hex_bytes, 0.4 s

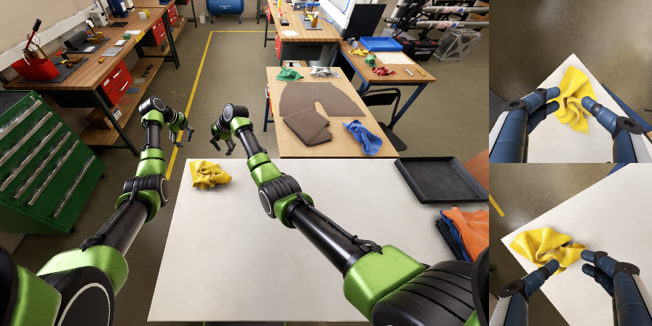R -99 658 594, -1 100 -1, 93 0 -38, 32, tips 0 -25 145, 12 24 147, -12 24 147. L -296 658 650, 0 100 0, 74 0 67, 31, tips 0 25 145, 12 -23 146, -12 -23 146. Base. Head 0 52. Camera 858, 0 79 62, 100 0 0

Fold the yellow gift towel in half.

80D7FB9E8800800800BE480080080080080080080080080080A8039D4800800800BFC800800800800800800800800800800800800800800
